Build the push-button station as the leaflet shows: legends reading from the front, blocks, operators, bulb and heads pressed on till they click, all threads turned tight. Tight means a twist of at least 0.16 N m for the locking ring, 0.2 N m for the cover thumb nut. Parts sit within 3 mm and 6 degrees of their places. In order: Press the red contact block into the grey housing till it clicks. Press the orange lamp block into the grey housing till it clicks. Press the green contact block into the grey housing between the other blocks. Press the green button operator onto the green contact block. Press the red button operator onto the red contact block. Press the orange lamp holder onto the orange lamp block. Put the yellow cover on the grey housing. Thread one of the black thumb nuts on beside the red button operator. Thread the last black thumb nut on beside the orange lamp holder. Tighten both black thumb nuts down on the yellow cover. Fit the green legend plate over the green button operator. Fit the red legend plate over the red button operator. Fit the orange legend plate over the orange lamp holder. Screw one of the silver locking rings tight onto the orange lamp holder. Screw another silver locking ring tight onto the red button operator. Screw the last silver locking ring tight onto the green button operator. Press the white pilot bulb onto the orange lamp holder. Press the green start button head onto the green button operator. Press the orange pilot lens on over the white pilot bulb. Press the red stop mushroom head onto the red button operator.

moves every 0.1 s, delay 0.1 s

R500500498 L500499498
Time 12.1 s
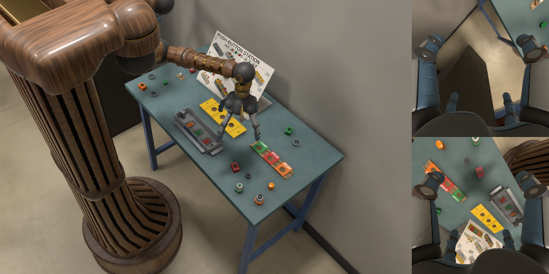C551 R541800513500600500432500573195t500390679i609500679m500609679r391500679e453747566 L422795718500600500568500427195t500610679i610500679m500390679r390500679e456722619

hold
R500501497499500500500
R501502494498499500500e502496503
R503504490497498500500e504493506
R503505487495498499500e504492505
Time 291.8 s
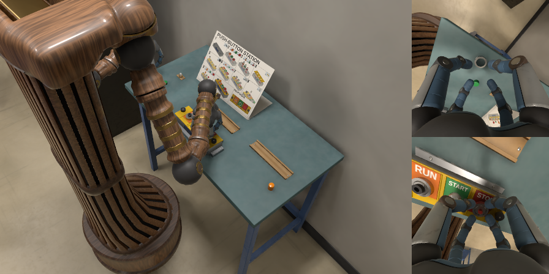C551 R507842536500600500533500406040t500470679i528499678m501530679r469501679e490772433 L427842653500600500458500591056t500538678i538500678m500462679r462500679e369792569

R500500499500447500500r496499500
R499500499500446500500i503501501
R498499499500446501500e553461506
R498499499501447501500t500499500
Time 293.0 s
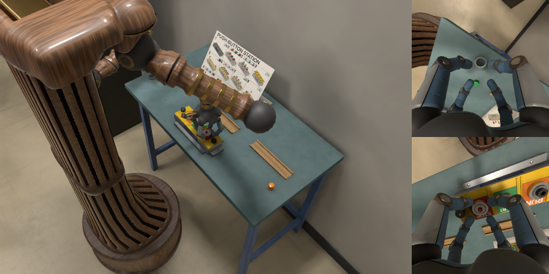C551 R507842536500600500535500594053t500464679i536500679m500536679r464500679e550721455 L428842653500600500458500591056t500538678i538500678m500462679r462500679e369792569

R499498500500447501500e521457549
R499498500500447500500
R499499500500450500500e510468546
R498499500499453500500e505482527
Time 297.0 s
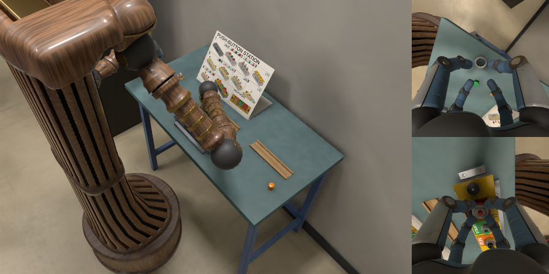C551 R507844536499600500411499545035t500473678i526499678m501527679r472500679e522751435 L428842653500600500458500591056t500538678i538500678m500462679r462500679e369793569

R498499500500544499500
R499499501500547499500
R499499501499549500500
R499499500500550500500e452530504
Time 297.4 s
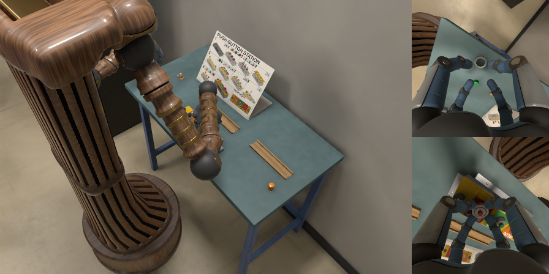C551 R507844536499600500462500592035t500473678i526499678m501527679r472500679e505763432 L427842653500600500458500591056t500538678i538500678m500462679r462500679e369792569

R499499500500550499500
R499499500499550500500
R499499500499548500500e470516509
R499499500499546500500e487507505
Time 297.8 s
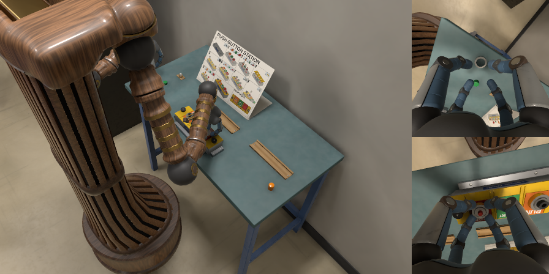C551 R507844536499600501538500593035t500473678i526499678m501527679r472500679e484775434 L427842653500600500458500591056t500538678i538500678m500462679r462500679e369793569

R499499500500546500500e499501501
R499499500500546499500e501500500
R499499500500545500500e501500501
R499499499500545500500e501500501
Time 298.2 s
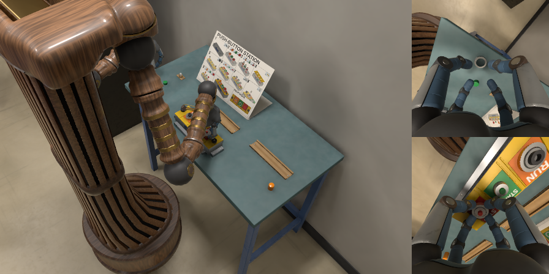C551 R507844536500600500589500545035t500473678i526499678m501527679r472500679e481776435 L428842653500600500458500591056t500538678i538500678m500462679r462500679e369792569

R499499499500545500500e501500500
R499499499500546500500e501500501
R499499499500546500500e501500501
R499499499500545500500e500500501
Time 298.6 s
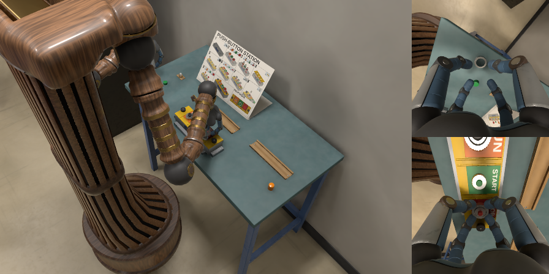C551 R507844536500600500597500476035t500473678i526499678m501527679r472500679e481777435 L427842653500600500458500591056t500538678i538500678m500462679r462500679e369793569

R498499499500545500500e500500501
R498499499500546500500i486502493m499486494e501500501
R499499500500545500500e501500501
R499499500500541500500e502500501
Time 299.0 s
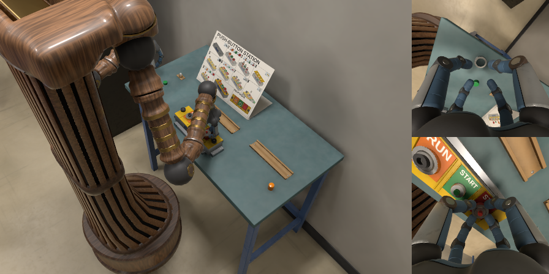C551 R507844536500600500558500419035t500473678i526499678m501527679r472500679e481776435 L427842653500600500458500591056t500538678i538500678m500462679r462500679e369792569

R499499500500534499500e506498500
R499499500500524499500e507497500
R499499500500511500500
hold
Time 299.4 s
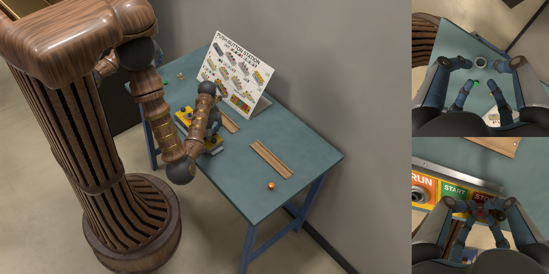C551 R507844536501600500517500401035t500473678i526500678m501528679r472500679e483776435 L428842653500600500458500591056t500538678i538500678m500462679r462500679e369792569

Rt500505498i490501496m499490496r511500496
Rr511500495
Rt500503499i495501498m500494498r506500498e504499499
R498499500500499500500t500501500i499500500m500499500r501500500e509496498
R498498500500498500500t500499500i501500500m500501500r499500500e510496498
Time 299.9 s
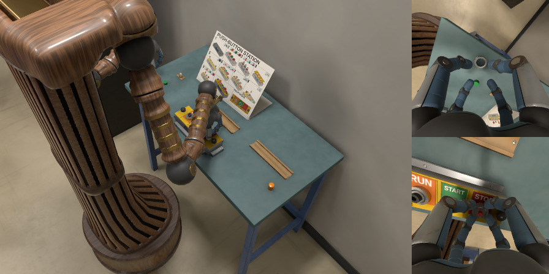C551 R507844536500600500517500401036t500473678i527500679m501528679r471500679e483775434 L427842653500600500458500591056t500538678i538500678m500462679r462500679e369792569

R499497500500498500500t500499499i501500499m500501499r499500499
R499495500500494500500t500498499i501500499m500502499r498500499
R498493500500488500500t500497499i502500499m500502499r498500499
R498494499500477500500t500494500i507500500m500507500r494500500
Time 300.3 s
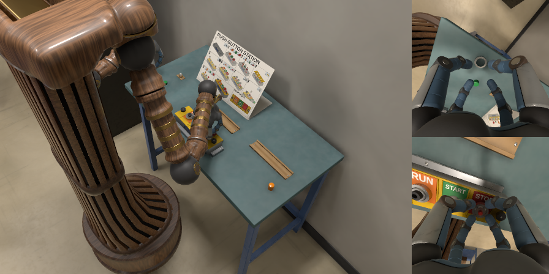C551 R507843536500600500522500402039t500471678i528500678m501530679r470500679e487774434 L428842653500600500458500591056t500538678i538500678m500462679r462500679e369793569

R499497499501461500500t500494501i507500500m499506500
R500499500501451500500
R500499500500448500500i503500501
R500499499500448500500
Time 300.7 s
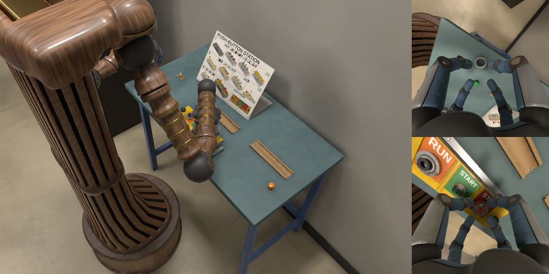C551 R507842536501600500570499428051t500465678i535500678m500536679r465500679e502765432 L427842653500600500458500591056t500538678i538500678m500462679r462500679e369793569

R499499499500448501500e552460508
R498499500500447501500
R499499500501447501500
R499499500501448501500
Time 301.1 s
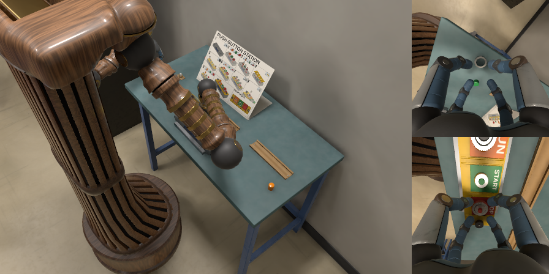C551 R507842536501600500600499502053t500464679i536500679m500536679r464500679e525748436 L428842653500600500458500591056t500538678i538500678m500462679r462500679e369792569

R499499499500448501500e542458526
R499499499500448501500
R499499500500448501500e535457535
R498500500500448500500
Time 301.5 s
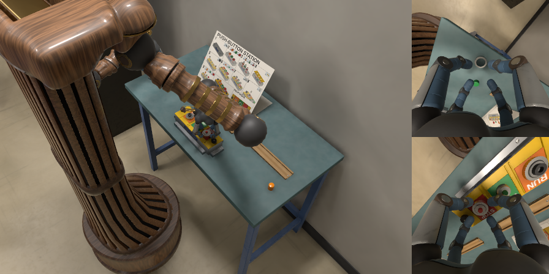C551 R507842536500600500567500574053t500464679i536500679m500536679r464500679e543730447 L428842653500600500458500591056t500538678i538500678m500462679r462500679e369793569

R499502500500448500500e528459543
R499504500500453501500e519470536
R499504500500463501500e506491515
R499503499500476500500e499503500
